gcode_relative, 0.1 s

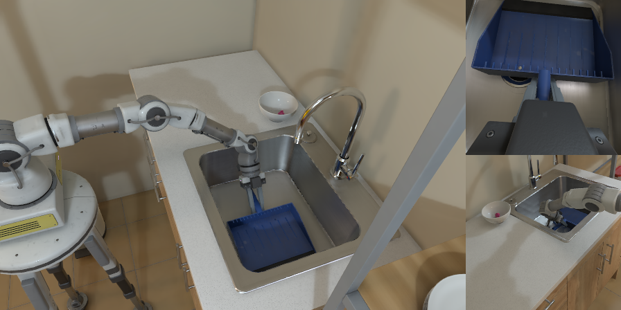R 666 -114 768, 0 -58 -82, -100 0 -1, 22. Camera 295 -740 1768, 27 65 -71, 93 -35 4

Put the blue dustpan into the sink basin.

G91 G1 X-0.5 Y-0.3 Z-1.0 A0.0 B0.3 C-0.4 S43.7
